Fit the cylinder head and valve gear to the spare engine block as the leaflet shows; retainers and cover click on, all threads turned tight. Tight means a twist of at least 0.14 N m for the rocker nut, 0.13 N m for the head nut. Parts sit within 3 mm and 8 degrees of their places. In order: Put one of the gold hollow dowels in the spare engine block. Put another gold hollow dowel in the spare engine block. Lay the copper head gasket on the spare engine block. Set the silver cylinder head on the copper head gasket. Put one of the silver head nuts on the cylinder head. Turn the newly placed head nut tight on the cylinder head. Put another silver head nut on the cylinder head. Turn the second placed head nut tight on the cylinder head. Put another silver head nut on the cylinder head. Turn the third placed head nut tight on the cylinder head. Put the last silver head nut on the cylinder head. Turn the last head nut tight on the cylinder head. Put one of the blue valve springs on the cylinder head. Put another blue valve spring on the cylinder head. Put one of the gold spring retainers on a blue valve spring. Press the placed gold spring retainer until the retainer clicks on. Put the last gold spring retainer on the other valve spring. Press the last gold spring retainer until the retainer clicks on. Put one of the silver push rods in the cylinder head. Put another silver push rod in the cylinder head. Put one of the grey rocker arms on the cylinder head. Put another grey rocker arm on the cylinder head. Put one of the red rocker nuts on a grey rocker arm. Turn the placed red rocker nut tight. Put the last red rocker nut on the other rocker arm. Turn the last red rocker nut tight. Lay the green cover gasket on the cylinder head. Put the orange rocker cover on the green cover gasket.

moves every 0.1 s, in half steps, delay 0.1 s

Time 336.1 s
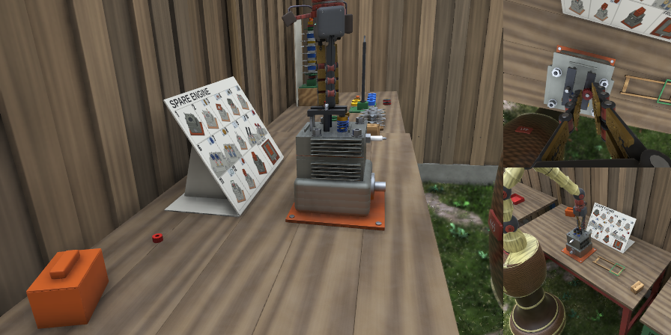C519 R540532457501600500513500599018e596391407

hold
hold
hold
R499496497500502500510
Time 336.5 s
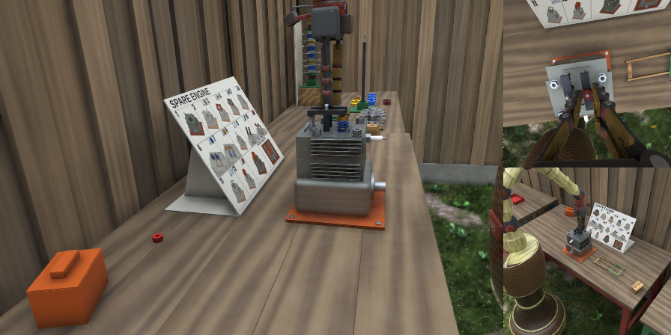C519 R540532457500600500540500592018e597391406

R499496497500502500507
hold
hold
hold
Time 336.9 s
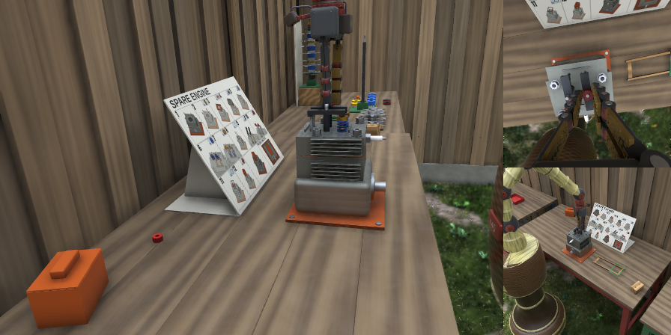C519 R539532457500600500541500591022e596391406

hold
R503496499500474500500
R503496499500426500500
R501496498499394502500
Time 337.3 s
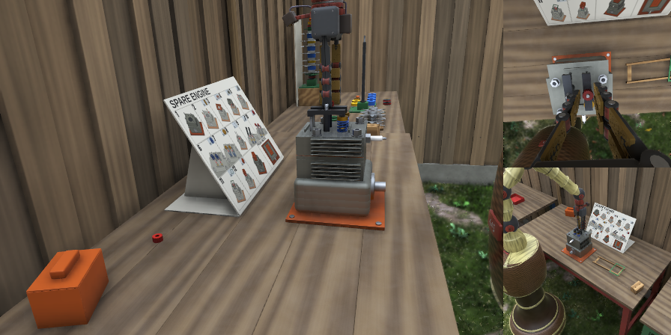C519 R539532457500600500527500596025e597391406

R501496498499386502500
R503496499500384500500
R503496499500382500500
R503496499499382502500
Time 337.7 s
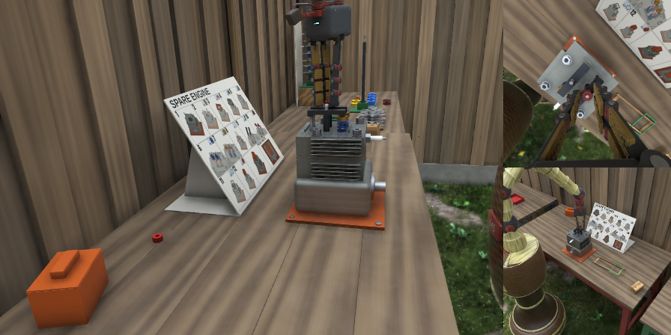C519 R539532457500600500445500583025e597391406

R503498499499384502500
R503498499500410500484
R503496499500456500500
R501496498500488500500
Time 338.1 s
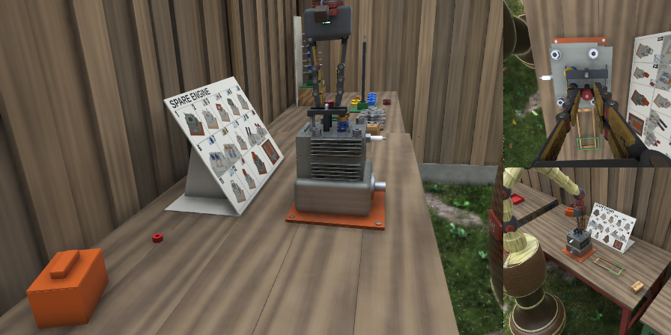C519 R539532457500600500403500524025e597391406

hold
hold
hold
hold
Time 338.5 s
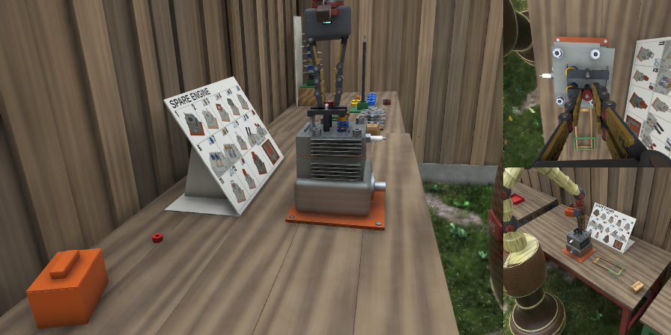C519 R539532457500600500403500524019e597391406

hold
hold
hold
R501496498500524500500
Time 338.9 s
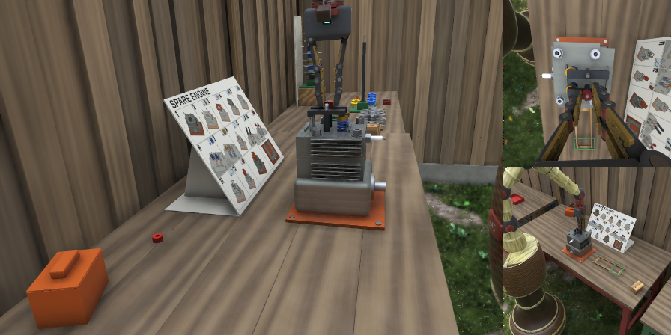C519 R539532457500600500403500524018e597391406

R501496498500566500500
R501496498502594501500
R501496498502604501500
R501496498500604500500
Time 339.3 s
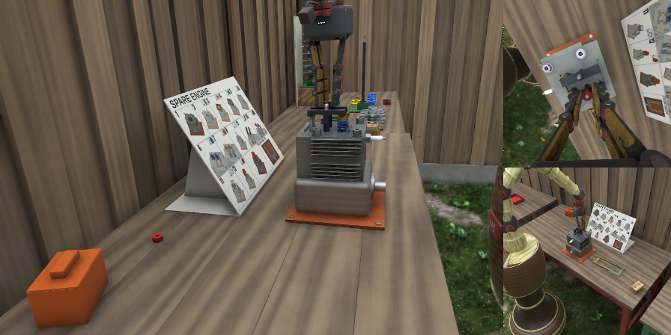C519 R539532457500600500434500575018e597391406

R501496496500604500500
R501496496500606500500
R501496496500606500500
R501496496500582500500
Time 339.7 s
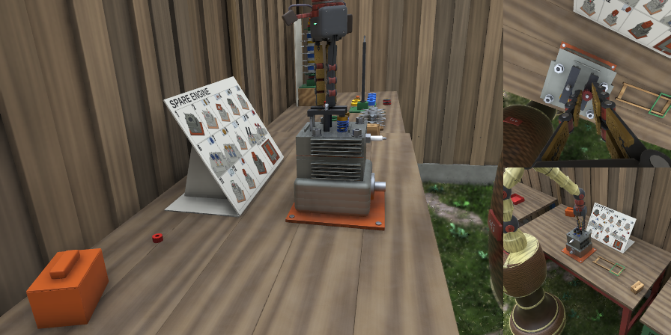C519 R539532458500600500497500600018e597391406

R501496496500540500500
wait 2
R501496496500500500510
R501496496500500500506
hold
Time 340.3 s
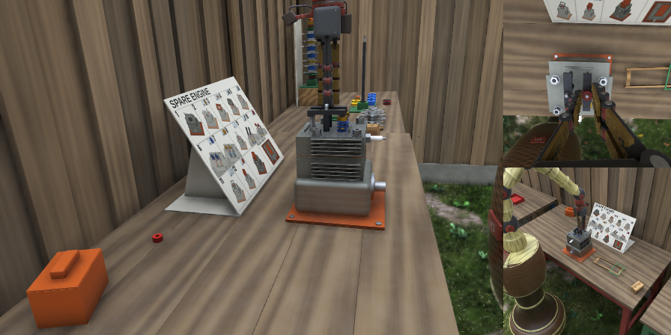C519 R539532458500600500524500597018e597391406

hold
hold
hold
hold
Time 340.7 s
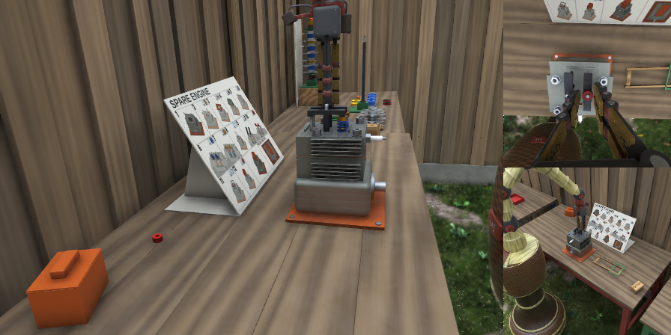C519 R539532457500600500524500597024e597391406

hold
R503484497
R501468496500498500500
R491444495500488500500
R476434489500476500510
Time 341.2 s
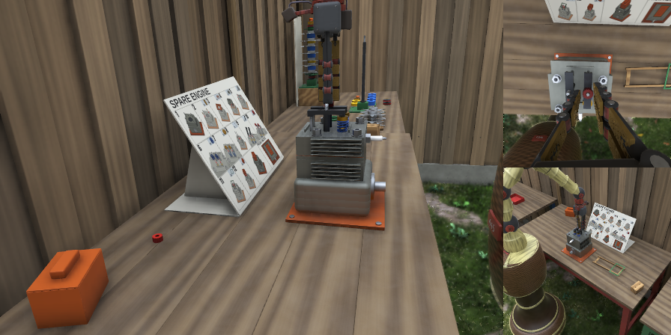C519 R539529457500600500524500597024e598390405

R439456474500456500500
R404490461500438500500
R385520454501430498500
R385532454500428500500
